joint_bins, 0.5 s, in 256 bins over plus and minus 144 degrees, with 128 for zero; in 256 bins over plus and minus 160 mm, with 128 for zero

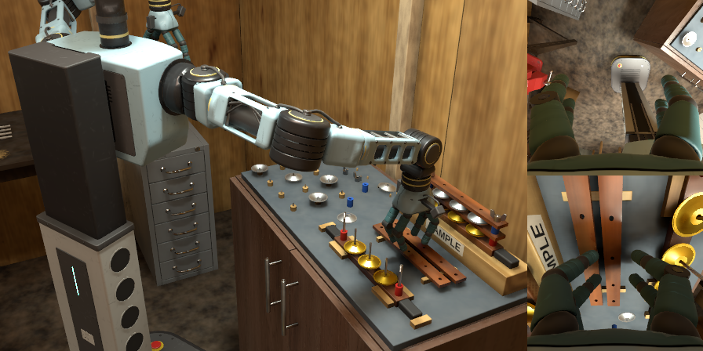R joints 90 109 -108 91 -90 72 12, 274 -621 77, 0 0 -100, -86 50 0, 39, tips 19 -28 131, 19 28 131, -19 27 131, -19 -28 131. L joints 113 54 -84 121 -66 103 -19, 362 172 332, 0 0 -100, 0 -100 0, 112, tips 19 66 131, 19 -66 131, -19 -66 131, -19 66 131. Torso joints 711. Base. Camera -776 -1010 831, 70 53 -48, 59 -81 -2

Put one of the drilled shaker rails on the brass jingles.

127 126 125 126 129 124 128 65 129 132 128 128 124 128 128 123 128 128 132 128 128 128 128 128 128 128 128 255 128 128 128 128 128 128 128 128 128 128 128 128 128 128 128 128
